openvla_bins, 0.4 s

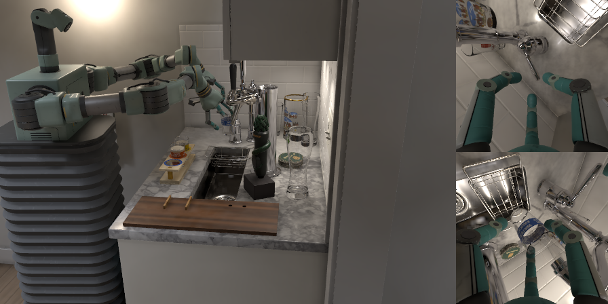R -14 -141 1762, 48 58 65, 60 -76 24, 67, tips 0 -53 146, 32 14 153, -33 16 153. L -53 -222 1908, 46 76 47, -43 65 -63, 42, tips 0 29 147, 25 -14 147, -25 -15 147. Base. Camera 678, -2 -93 -37

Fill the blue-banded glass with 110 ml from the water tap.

128 127 127 129 127 129 94 128 128 128 128 128 128 128 128 128 128 128 128 128 128 128 76 128 128 128 128 128 128 128 128 128 128 128 128
